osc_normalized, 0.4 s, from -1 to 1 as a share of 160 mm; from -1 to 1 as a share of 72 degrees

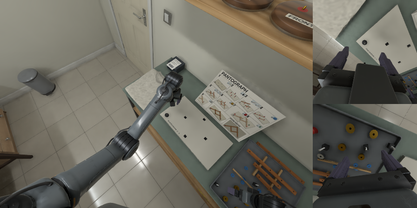R 158 -463 77, 2 1 -100, 13 99 1, 94. L 571 9 201, 0 0 -100, 0 -100 0, 94. Base. Camera 220 14 864, 42 10 -90, 23 -97 0

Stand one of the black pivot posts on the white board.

[-0.054, 0.001, -0.016, -0.004, 0.009, -0.006, -1.00, 0.000, 0.000, 0.000, 0.000, 0.000, 0.000, -1.00, 0.000, 0.000, 0.000]
